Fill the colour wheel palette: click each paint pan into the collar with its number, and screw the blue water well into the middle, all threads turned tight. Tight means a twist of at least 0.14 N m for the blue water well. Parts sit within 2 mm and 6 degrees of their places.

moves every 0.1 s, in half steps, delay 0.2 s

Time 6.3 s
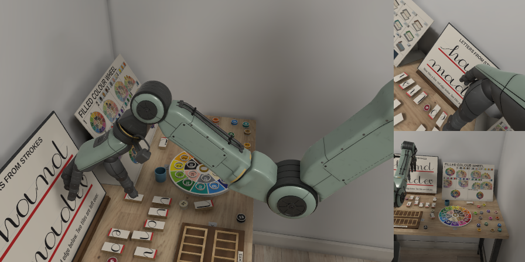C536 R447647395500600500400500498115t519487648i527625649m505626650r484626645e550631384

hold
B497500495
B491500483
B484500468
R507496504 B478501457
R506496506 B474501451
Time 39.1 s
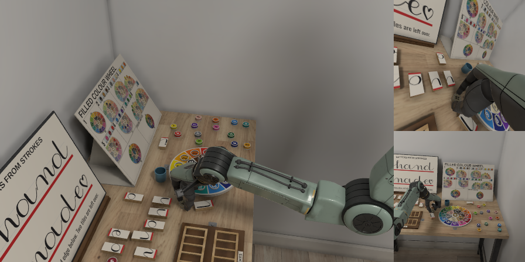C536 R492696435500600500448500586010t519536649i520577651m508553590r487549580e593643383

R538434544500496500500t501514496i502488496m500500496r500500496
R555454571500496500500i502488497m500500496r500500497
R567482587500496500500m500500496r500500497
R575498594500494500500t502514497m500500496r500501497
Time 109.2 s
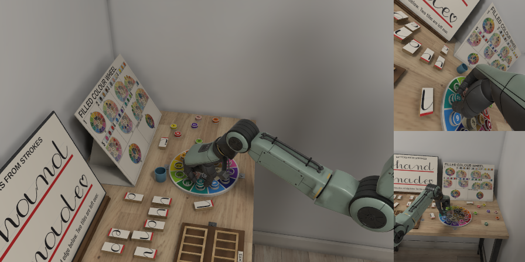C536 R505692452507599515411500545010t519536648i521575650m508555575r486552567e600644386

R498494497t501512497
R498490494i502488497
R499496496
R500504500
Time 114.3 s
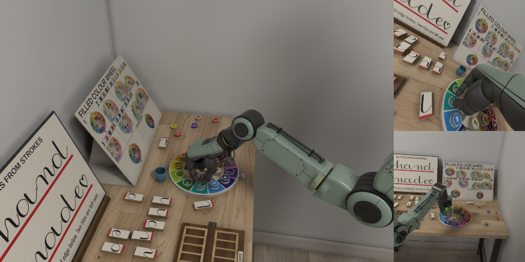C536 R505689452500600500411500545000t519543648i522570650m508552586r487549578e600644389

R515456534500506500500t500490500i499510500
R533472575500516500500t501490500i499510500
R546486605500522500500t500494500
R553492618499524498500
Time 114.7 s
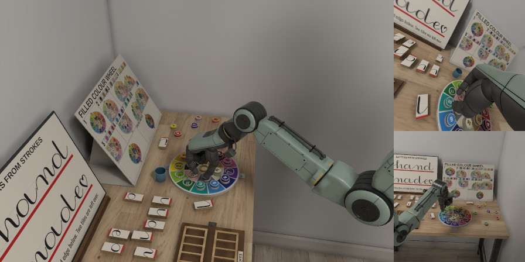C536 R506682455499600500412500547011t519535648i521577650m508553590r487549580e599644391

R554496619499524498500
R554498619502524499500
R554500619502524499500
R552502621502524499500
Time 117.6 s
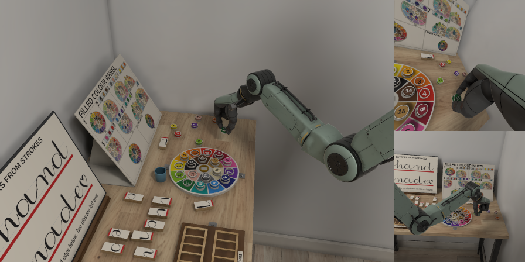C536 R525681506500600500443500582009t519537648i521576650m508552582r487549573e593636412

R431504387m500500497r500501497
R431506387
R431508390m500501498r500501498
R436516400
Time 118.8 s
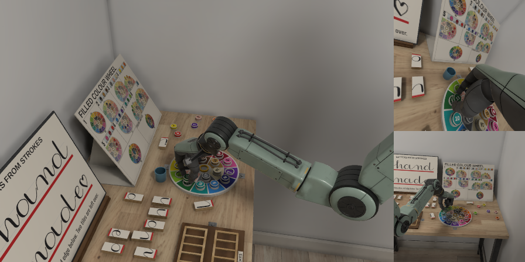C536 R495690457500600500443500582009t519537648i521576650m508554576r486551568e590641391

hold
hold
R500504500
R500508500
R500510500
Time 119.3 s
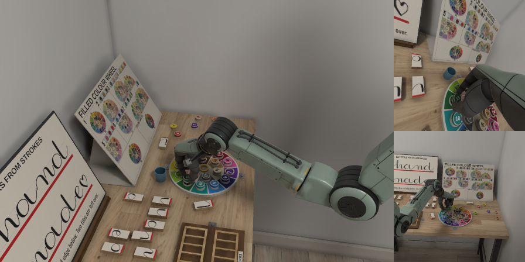C536 R495691457500600500443500582009t519537648i521576650m508554576r486551568e590641391

R500508500
R500506500
R500504500
hold
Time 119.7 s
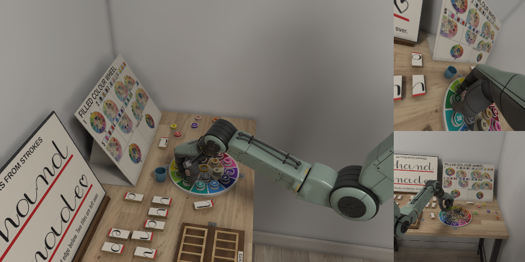C536 R495692457500600500443500582009t519537648i521576650m508554576r486551568e590641391

Rt502512497
hold
hold
R500504500t503523493i503477492m500500501r500500501
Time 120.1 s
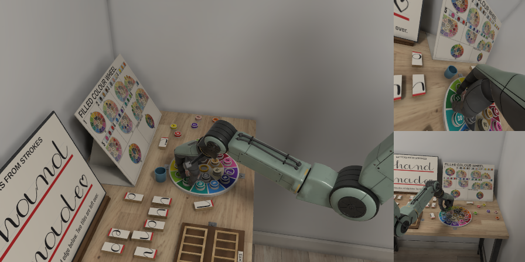C536 R495693457500600500443500582009t520537648i521576650m508554576r486551568e590641391

R502508499t505538484i507463483m500500502
R502510499t507545478i509457477m500500501
R500512500t507546478i510456477
R500518500i509456477m500501499r500500499
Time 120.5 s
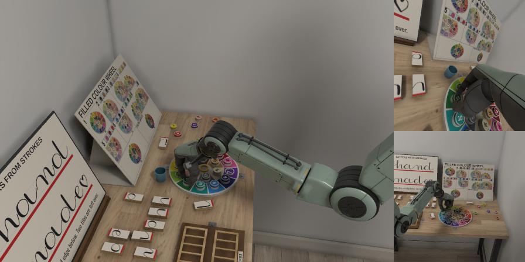C536 R495693457500600500443500582008t520538648i521575650m508553577r486551569e590641391

R500524500
R502530499r500501499
R500536500
R500542500
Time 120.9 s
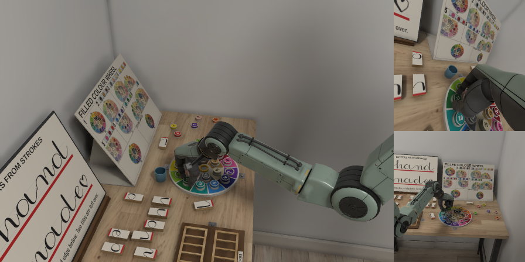C536 R495694457500600500443499582008t520538648i521575650m508554576r486551568e590641391

R500546500
R500536500
R503520500
R503506500
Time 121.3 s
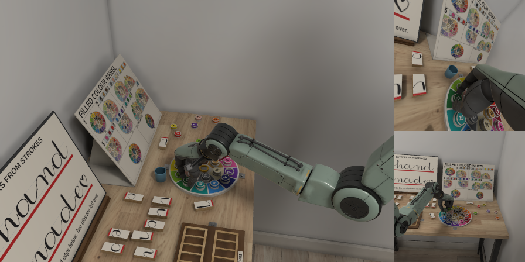C536 R495694457499600501443498582008t520537648i521574649m508554576r486552568e590641391

R502494499
R502492499t506546477m500500499
Rt505543479i508459479
Rt505543480
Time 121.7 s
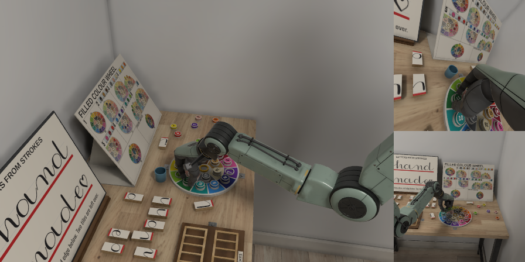C536 R495694457500600500443500582008t520537648i521575650m508554576r486552568e590641391

Rt505544479i508458478
Rt504534486i506467485
R500496500t501512497i502488497
R500498500t500499500i500501500
hold
Ri500501500
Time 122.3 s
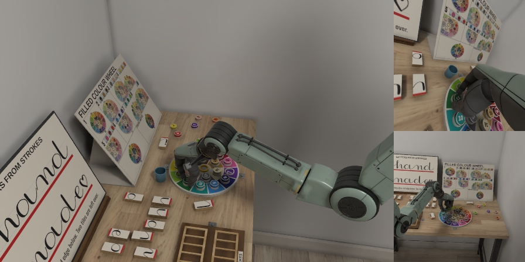C536 R495694457500600500443500582010t520536649i521576650m508554575r486552568e590641391

R500498500t500500499
R500494500t500498499i499502499
R501474502500496500500t500492499i499506499m500499504r500498503
R503456508500492500500t500492500i498509499m500498508r500497507
R507448537500490500500t500495501i499506501m500498509r500497508
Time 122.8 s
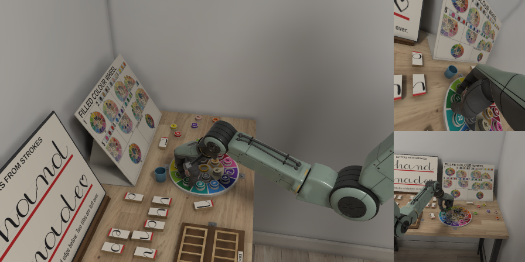C536 R495693457500600500443500582013t520534648i521578650m508554575r486552568e590641391

R512452570500488500500t500499501i500501501m500499508r500498507
R518470598500484500500m499500506r500500505
R521490616500484500500t500501500i500498500m500500503
R524498619500484500500m500501502r500500502
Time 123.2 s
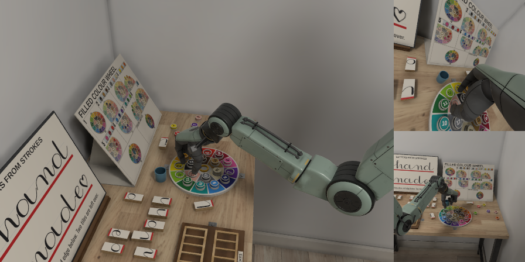C536 R497682467500600500435500576022t520527649i520585650m508552586r487548577e587639398

R524498619500484500500m500501502
R523502618501484502500
R520512615501484502500
R516538588
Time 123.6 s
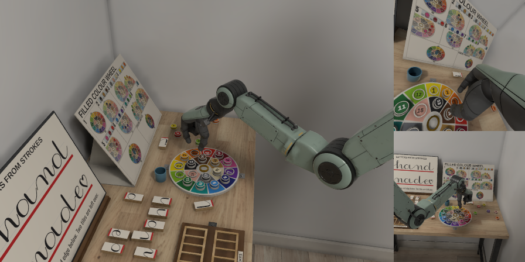C536 R502681494500600499426501567021t520528649i520584650m508553589r487548579e583631416

R511560559
R507562527503500500500
R502548506
R500532497
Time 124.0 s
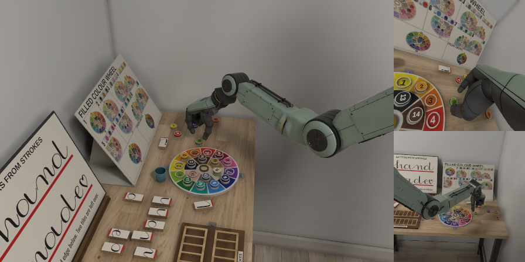C536 R505689510500600499422501563021t520528649i520584650m508553590r487548579e581624426

R499514498
hold
hold
R499500498
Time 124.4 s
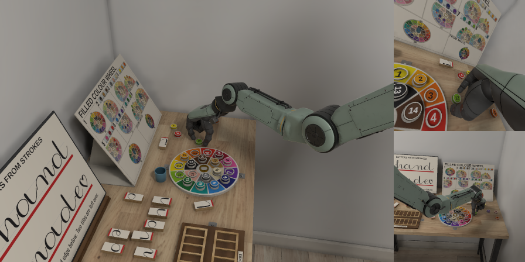C536 R505696511500600500422500563021t520528649i520584650m508553590r487548579e581623427

hold
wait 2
Rt500503500i500497500
Rt500507500i501493500
R499500498t500510500i501490500
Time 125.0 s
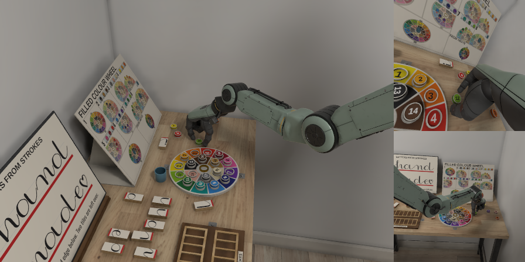C536 R505696511500600500422500563021t520528649i520584650m508553590r487548579e581623427

Rt500504500i500498500
Rt500504499i500496499m500500499
Rt500507498i501492498m500499496r500500497
Rt501511497i502487497r500500496
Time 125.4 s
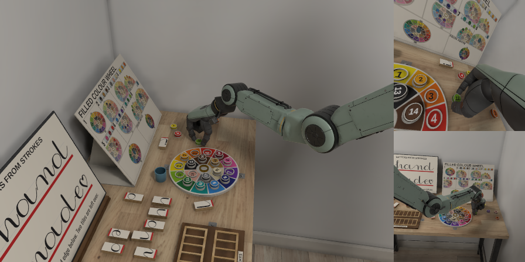C536 R505696511500600500422500563011t520535649i521578650m508553590r487548579e581623427

Ri502488497m500500496
Rt501512497i502488497m500500496r500500497
R500500500m500500496r500500497
Rm500500496r500500497
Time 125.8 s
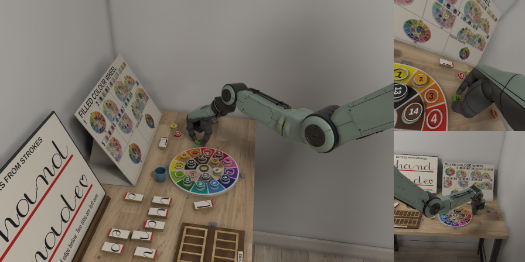C536 R505696511500600500422500563009t520536648i521576650m508552585r487548575e581623427

Rm500500496r500501497
R500490500500498500500m500500496r500501497
R500466497500494500500
R495444484500492500500m500501497r500501497
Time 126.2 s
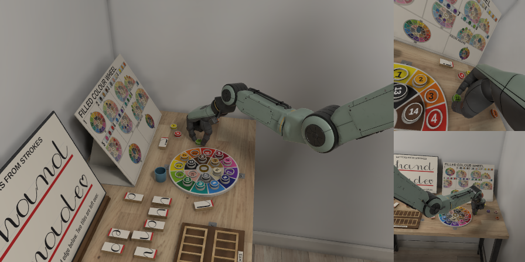C536 R505696511500600500422500562009t520536648i521575650m508552579r487549571e581623427

R484432455500488500500
R471442424499484498500
R461470397499482498500m500501499r500502499
R457494382497480500500
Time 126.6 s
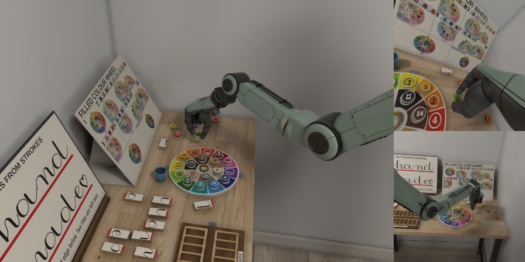C536 R502684505500600501418499557010t520536648i521576650m508553577r487550568e582626424

R457502378497480500500
R456506383500482500500
R460516395500486500500
R472528421497490500500
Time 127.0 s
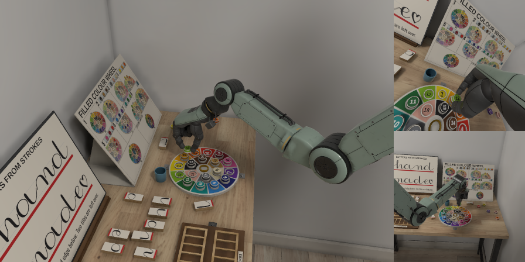C536 R493682480500600501410500544010t520536648i521576650m508554576r487552568e583633411

R486538461
R496538488
R500524500
R501510502
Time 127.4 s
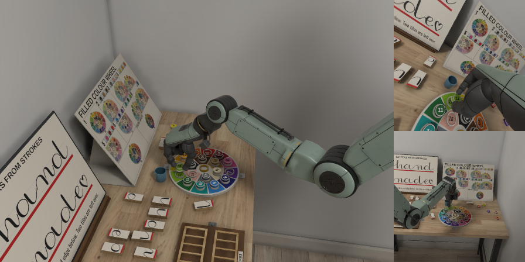C536 R488688466501600500408500539010t520536648i521576650m508554576r487552568e584636403

hold
hold
R500500500
hold
